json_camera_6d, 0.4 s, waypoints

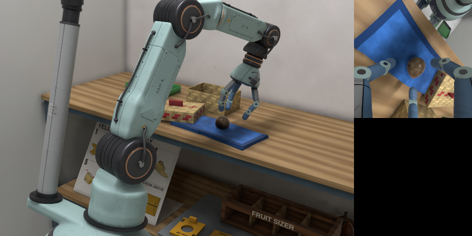R 174 -27 1433, -37 91 19, -86 -41 29, 76, tips 0 -46 147, 40 23 147, -40 23 147. Base. Camera 536, 4 -94 -34
{"arm": {"position": [0.174, -0.027, 1.433], "rotation": [-0.348, 0.060, -0.936, -0.864, -0.409, 0.295], "gripper": 0.076, "thumb": [0.000, -0.046, 0.147], "index": [0.040, 0.023, 0.147], "middle": [-0.040, 0.023, 0.147]}, "base": [0.000, 0.000, 0.000]}

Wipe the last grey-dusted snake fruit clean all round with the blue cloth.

{"arm": {"position": [0.171, -0.028, 1.440], "rotation": [-0.249, 0.135, -0.959, -0.845, -0.515, 0.147], "gripper": 0.076, "thumb": [0.000, -0.046, 0.147], "index": [0.040, 0.023, 0.146], "middle": [-0.040, 0.023, 0.147]}, "base": [0.000, 0.000, 0.000]}
